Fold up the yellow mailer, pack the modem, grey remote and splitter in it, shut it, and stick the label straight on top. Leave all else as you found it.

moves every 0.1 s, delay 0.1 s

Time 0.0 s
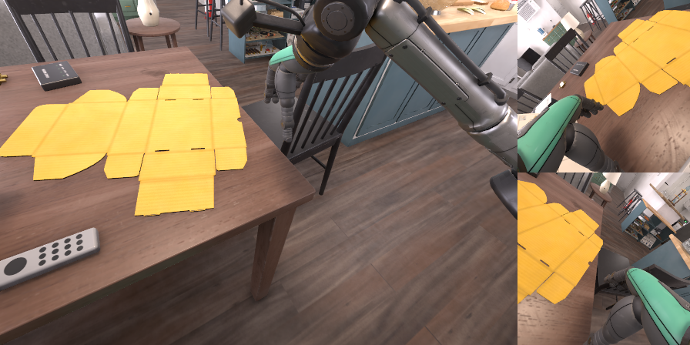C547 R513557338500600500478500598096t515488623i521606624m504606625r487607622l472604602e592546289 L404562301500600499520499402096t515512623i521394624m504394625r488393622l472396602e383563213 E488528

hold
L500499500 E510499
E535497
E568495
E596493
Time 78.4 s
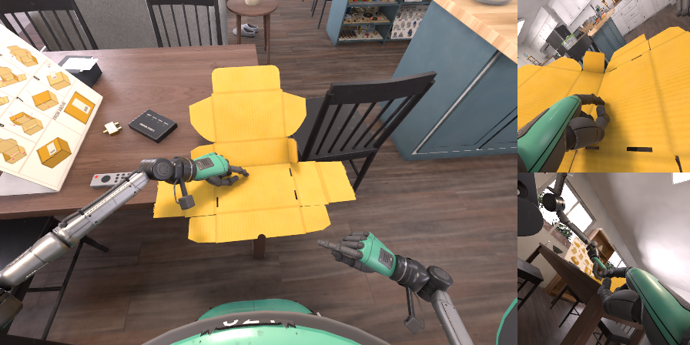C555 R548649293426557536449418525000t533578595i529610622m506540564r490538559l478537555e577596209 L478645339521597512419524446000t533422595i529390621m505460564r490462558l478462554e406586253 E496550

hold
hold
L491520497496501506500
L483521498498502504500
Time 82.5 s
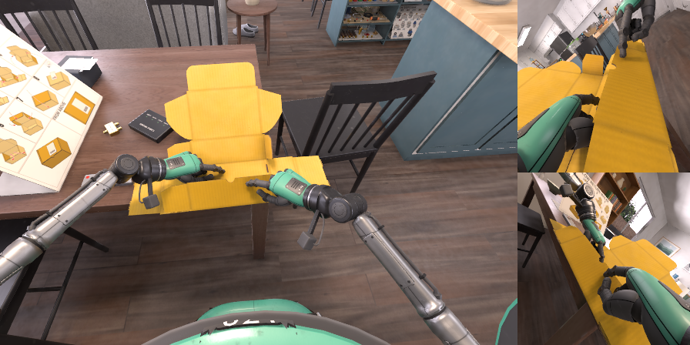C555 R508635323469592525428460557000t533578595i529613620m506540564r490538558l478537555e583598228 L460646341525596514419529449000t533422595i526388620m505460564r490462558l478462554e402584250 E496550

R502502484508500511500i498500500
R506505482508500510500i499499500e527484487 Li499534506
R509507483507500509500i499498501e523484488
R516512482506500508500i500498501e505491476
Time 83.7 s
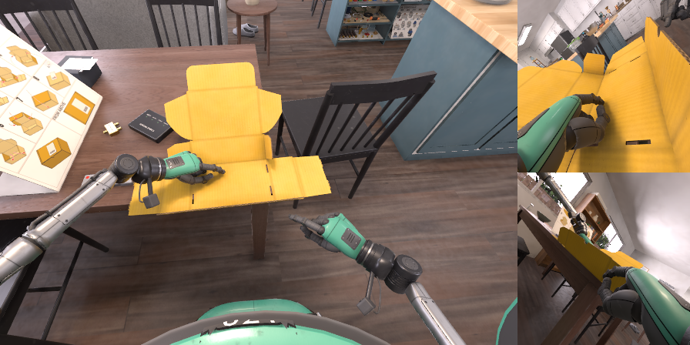C555 R533646305446572544444430545000t533578595i528610621m506540564r490538558l478537555e584591203 L460646342525596514420529448000t533422595i529388621m505460564r490462558l478462554e402584249 E496550

hold
L496518494
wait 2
R499501500
hold
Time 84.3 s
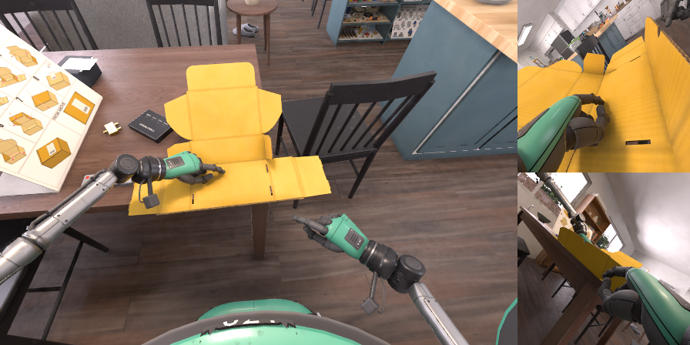C555 R535647305445571544444430545000t533578595i529610621m506540564r490538558l478537555e584591203 L460646342525596514420529448000t533422595i529388621m505460564r490462558l478462554e402584249 E496550

hold
hold
R506492518497499497500e519497514
R511484534494497493500
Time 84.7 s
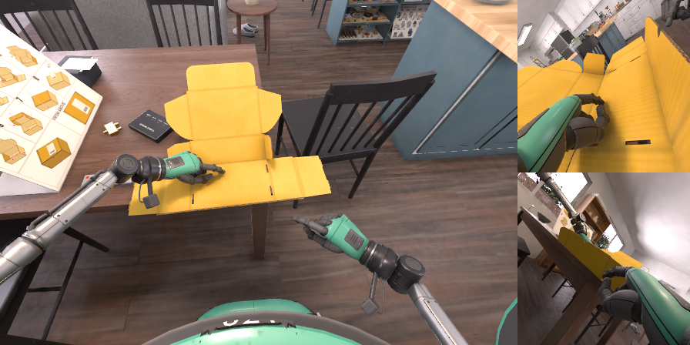C555 R535647305446572543444431545000t533578595i529610621m506540564r490538558l478537555e584591203 L460646342525596514420529448000t533422595i529388621m505460564r490462558l478462554e402584249 E496550

R508481542493495491500
R501482542492494490500
R492483539492493489500
R485486534492492488500i499501500
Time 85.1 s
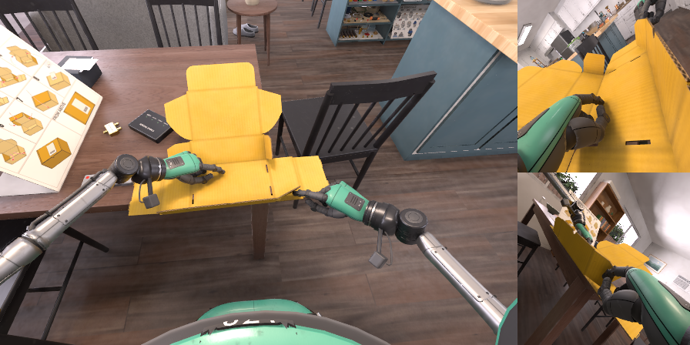C555 R537639322453583531431444547000t533578595i530609622m506540564r490538558l478537555e599588220 L460646342525596514420529448000t533422595i529388621m505460564r490462558l478462554e402584249 E496550

R477488527492491487500
R470490519493489487500i499502500
R471492512494489488500
R476495505494488488500
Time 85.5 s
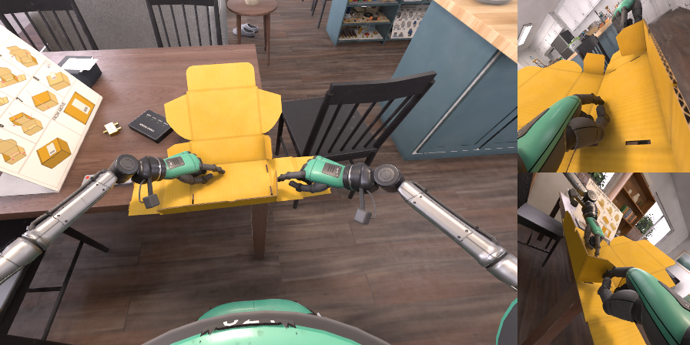C555 R528635331465592517417461541000t533578595i529609622m506540564r490538558l478537555e605583244 L460646342525596514420529448000t533422595i529388621m505460564r490462558l478462554e402584249 E496550

R479497499495487488500i500503499
R479498495496487488500
R479502488496487488500i501503498
R480505484497488489500i501503498
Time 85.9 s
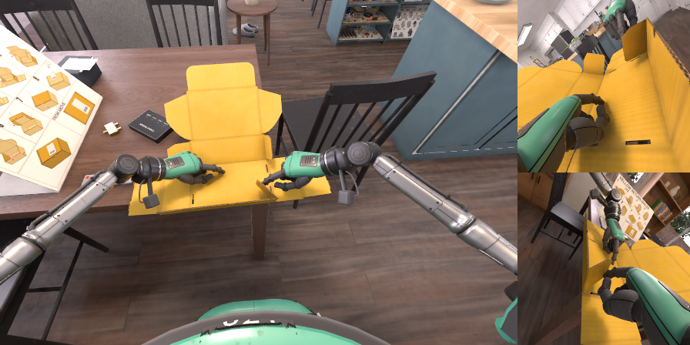C555 R519634329483598504404482524000t533578595i528611621m506540564r490538558l478537555e601583257 L460646342525596514420529448000t533422595i529388621m505460564r490462558l478462554e402584249 E496550

R488504489499492493500i501501499
R496501497500498499500i501498500
R505498503501505505500
R511495506502510510500i501498501
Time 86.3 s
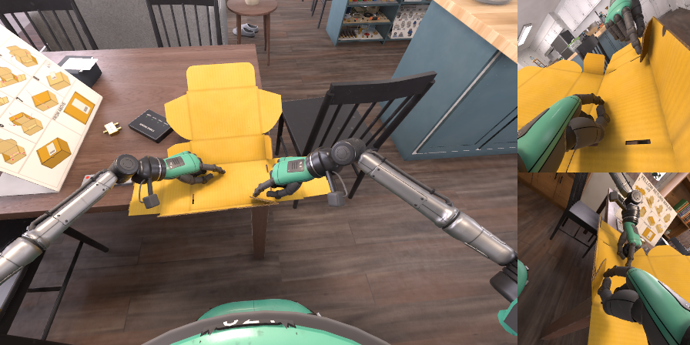C555 R515635325489599502402489516000t533578595i529612620m506540564r490538558l478537555e598584261 L460646342525596514420529448000t533422595i529388620m505460564r490462558l478462554e402584249 E496550

R516488506502511510500i500498501
R520480504501510508500i500498501
R523472495501509505500e528478481
R525468486501509503500i500500501
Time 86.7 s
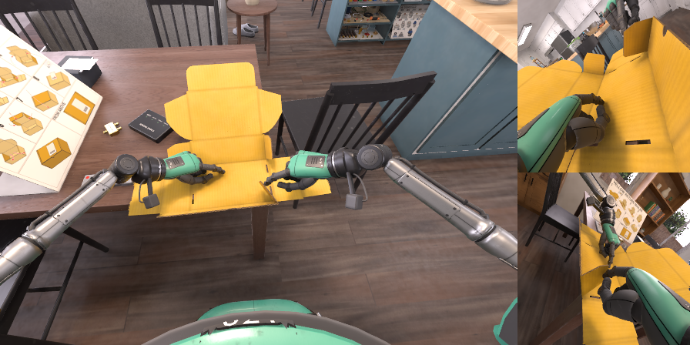C555 R522628327477597507408476531000t533578595i529609621m506540564r490538558l478537555e605581253 L460646342525596514420529448000t533422595i529388620m505460564r490462558l478462554e402584249 E496550

R525478477502510505500i500501500
R522492472504511509500
R519503472506509512500
R517510474508508514500
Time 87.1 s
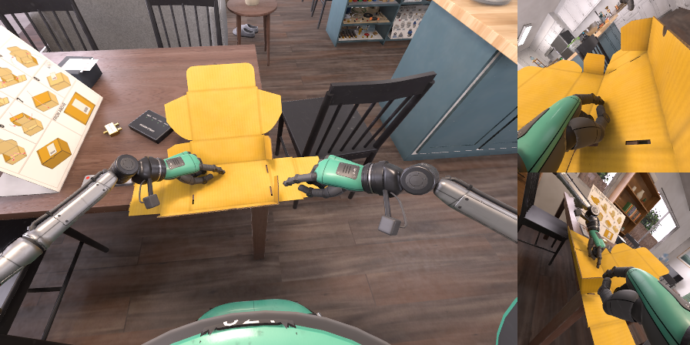C555 R533620317469594516417465543000t533578595i529610621m506540564r490538558l478537555e619566240 L460646342525596514420529448000t533422595i529388621m505460564r490462558l478462554e402584249 E496550

R517515476508508514500
R518515478507508513500
R513510486505506508500
hold
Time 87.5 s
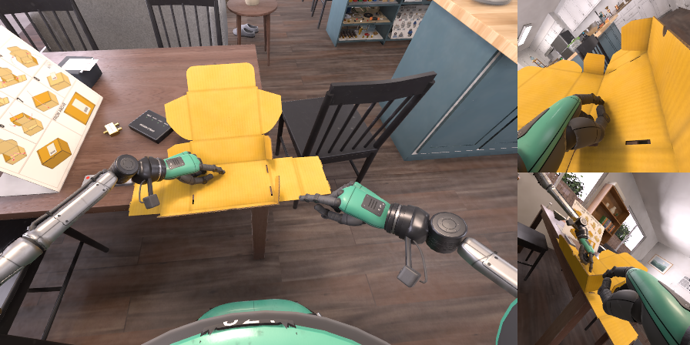C555 R539624308455584529430446547000t533578595i529610621m506540564r490538558l478537555e615569215 L460646342525596514420529448000t533422595i529388621m505460564r490462558l478462554e402584249 E496550

hold
R500502502
R502504501500500501500
R510516503503501505500
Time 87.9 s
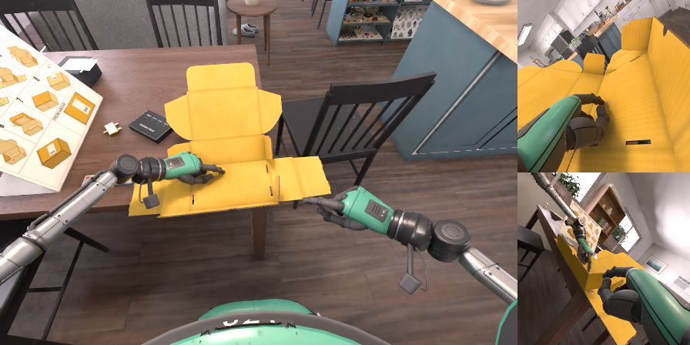C555 R540625306454583532432444547000t533578595i529610621m506540564r490538558l478537555e612571211 L460646342525596514420529448000t533422595i529388621m505460564r490462558l478462554e402584249 E496550

R518530505507501510500
R521538505508502513500e458538494
R521539505508502513500
R520539507509502512500
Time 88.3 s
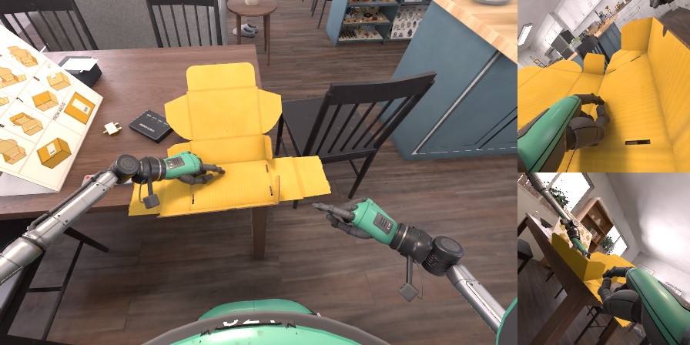C555 R547635308444573539441432543000t533578595i529610621m506540564r490538558l478537555e599584207 L460646342525596514420529448000t533422595i529388620m505460564r490462558l478462554e402584250 E496550

R517539509508502511500
R508540513506501508500
R499539517504501505500
R494534521502500503500
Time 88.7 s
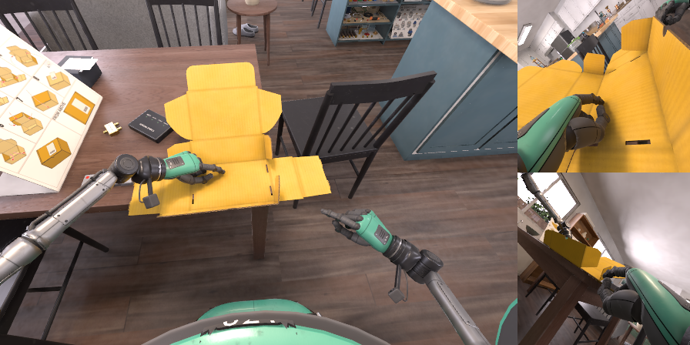C555 R553653313433555550456417534000t533578595i529610621m506540564r490538558l478537555e586596218 L460646342525596514420529448000t533422595i529388621m505460564r490462558l478462554e402584249 E496550

R490528523501500502500
R488516527
R487505528
R490492524e501499511
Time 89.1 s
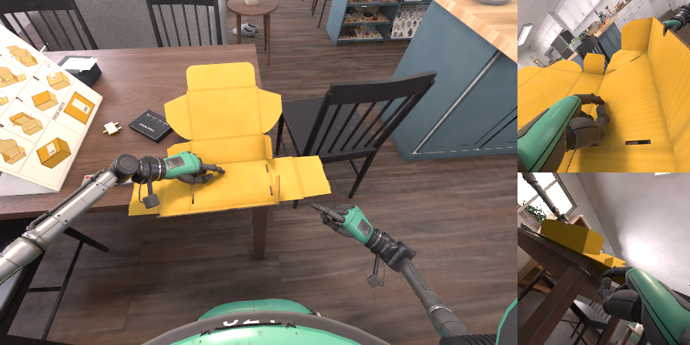C555 R548662324432552551459414532000t533578595i529610621m506540564r490538558l478537555e579600237 L460646341525596514420529448000t533422595i529388621m505460564r490462558l478462554e402584249 E496550

R493481518499499499500
R495471511498496498500
R496463508496494496500
R492459507494492492500
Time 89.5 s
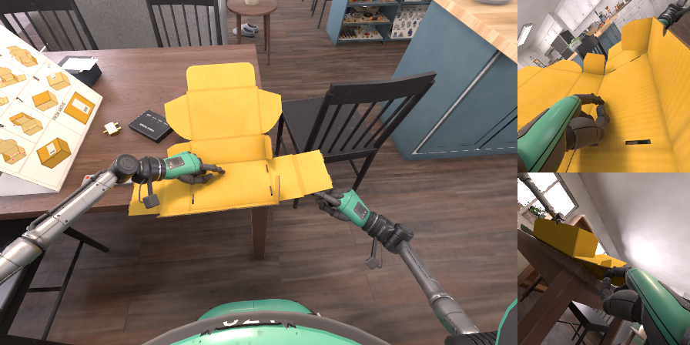C555 R545653330431555547455416532000t533578595i529610622m506540564r490538558l478537555e581599238 L460646342525596514420529448000t533422595i529388621m505460564r490462558l478462554e402584249 E496550

R488458507494491490500e532485491
R482461505493491488500
R476465503492491487500
R472471502493492486500i500503499
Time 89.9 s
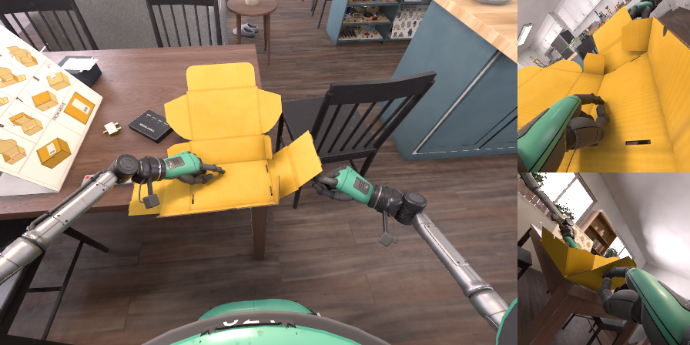C555 R539636332436570532438429533000t533578595i528608622m506540564r490538558l478537555e594593234 L460646342525596514420529448000t533422595i529388621m505460564r490462558l478462554e402584249 E496550

R470476501493494485500
R466482499493496485500
R466487497494497486500i501503498
R478493498496499492500
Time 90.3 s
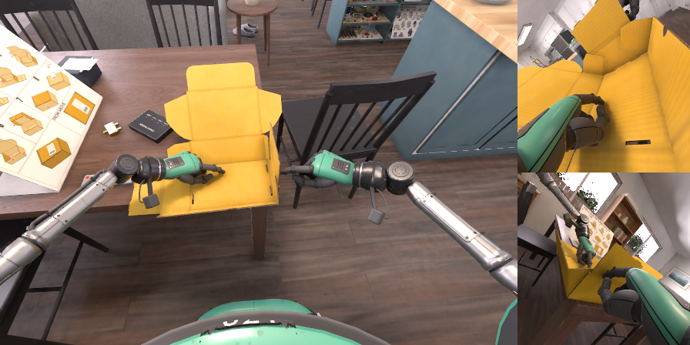C555 R526627330452585519421448533000t533578595i528609622m506540564r490538558l478537555e605585241 L460646342525596514420529448000t533422595i529388621m505460564r490462558l478462554e402584249 E496550

R494498499i501504498
R514504499501503504500i501502499
R530509497504506509500
R536515493504509509500i501501500
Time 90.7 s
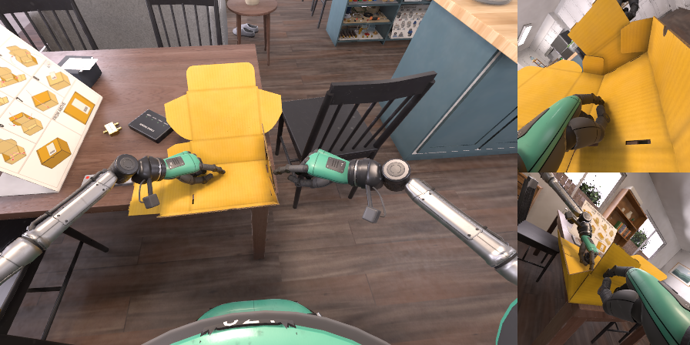C555 R527627329453586520422449535000t533578595i529611620m506540564r490538558l478537555e607582243 L460646341525596514420529448000t533422595i529388621m505460564r490462558l478462554e402584249 E496550

R533519489504511507500i501502500e496505462
R528518483503511504500i501501500e495502461
R522515476501510502500i500499501e495499460
R513508469500507500500e499492461
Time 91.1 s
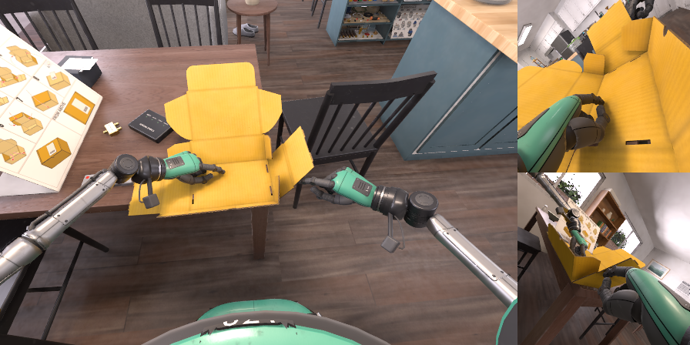C555 R541633323449580532433440544000t533578595i529612620m506540564r490538558l478537555e605584227 L460646342525596514420529448000t533422595i529388621m505460564r490462558l478462554e402584249 E496550

R506502467499504499500i499498501
R502499479499502499500
R500500494499501499500
hold
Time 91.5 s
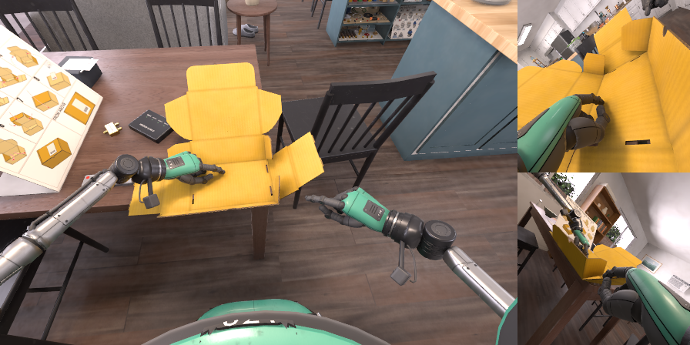C555 R544634312452580535435441548000t533578595i529610622m506540564r490538558l478537555e605581213 L460646342525596514420529448000t533422595i529388620m505460564r490462558l478462554e402584250 E496550

hold
R498484503497495495500
R495468504494491490500
R492463506493489488500e544451544
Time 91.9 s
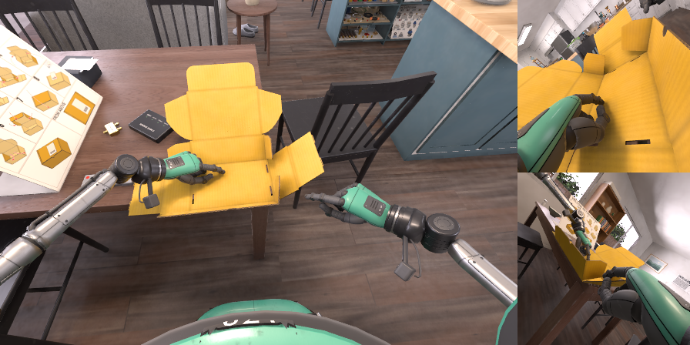C555 R544632313453583532432444547000t533578595i529610622m506540564r490538558l478537555e609577215 L460646342525596514420529448000t533422595i529388621m505460564r490462558l478462554e402584249 E496550

R489466508493489488500e535451550
R486470511494490488500e522459551
R484476515494491487500e507481544
R482483519494491487500e491513536
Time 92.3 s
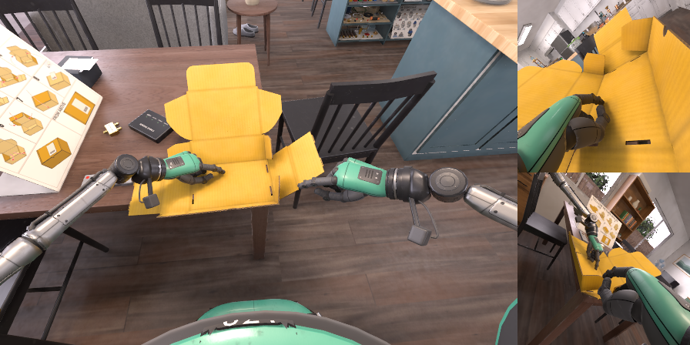C555 R539616315468593515415464538000t533578595i529610622m506540564r490538558l478537555e624557235 L460646342525596514420529448000t533422595i529388621m505460564r490462558l478462554e402584249 E496550

R479488523495492486500
R475491526496493485500
R473491528496493485500
R473491528496492486500
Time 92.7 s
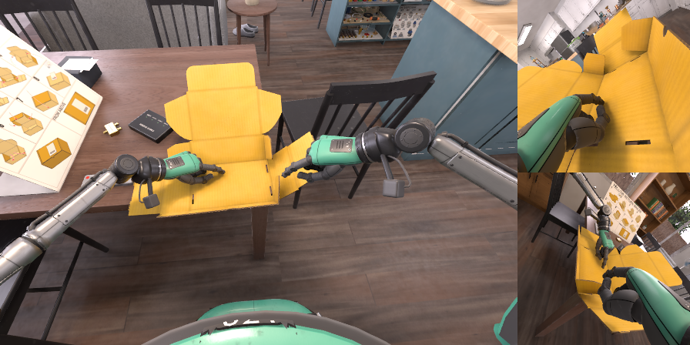C555 R530612324488599505405487528000t533578595i529610622m506540564r490538558l478537555e617567252 L460646342525596514420529448000t533422595i529388621m505460564r490462558l478462554e402584249 E496550

R472492527496492486500
R470493526496492485500
R469496524496493485500
R466507519497494488500
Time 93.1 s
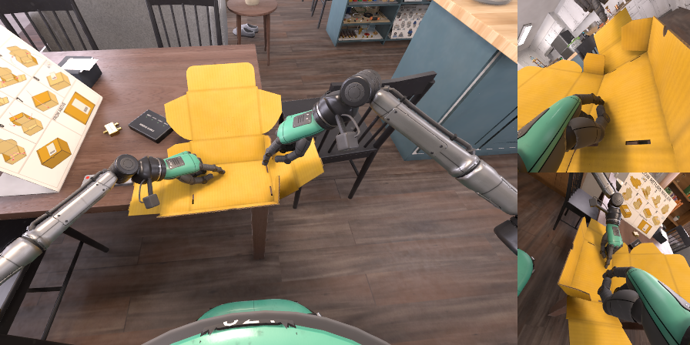C555 R518609335510600499402510517000t533578595i529610622m506540564r490538558l478537555e599573274 L460646342525596514420529448000t533422595i529388621m505460564r490462558l478462554e402584249 E496550

R464520513498495492500
R467531505500497496500
R473536500
R483535499
